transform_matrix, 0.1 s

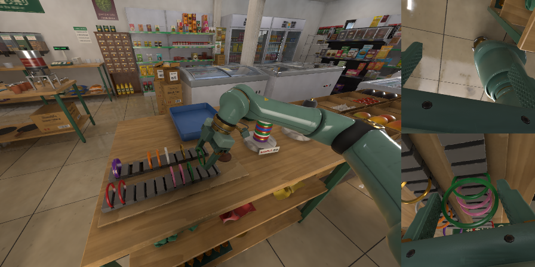R 527 -148 106, 11 41 -90, -99 -3 -13, 71. L 433 378 230, -1 0 -100, 0 -100 0, 110. Base. Head -20 34. Camera 219 -30 421, 78 -28 -56, -34 -94 0
right matrix: 0.084 -0.990 0.109 0.527 -0.909 -0.032 0.415 -0.148 -0.408 -0.134 -0.903 0.106; gripper: 0.071
left matrix: 1.000 0.000 -0.008 0.433 0.000 -1.000 -0.002 0.378 -0.008 0.002 -1.000 0.230; gripper: 0.110
base: 0.000 0.000 0.000
head: -0.343 0.591

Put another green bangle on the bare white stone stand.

right matrix: 0.130 -0.983 0.129 0.521 -0.934 -0.078 0.348 -0.183 -0.332 -0.166 -0.929 0.140; gripper: 0.061
left matrix: 1.000 0.001 -0.008 0.433 0.000 -1.000 -0.002 0.378 -0.008 0.002 -1.000 0.230
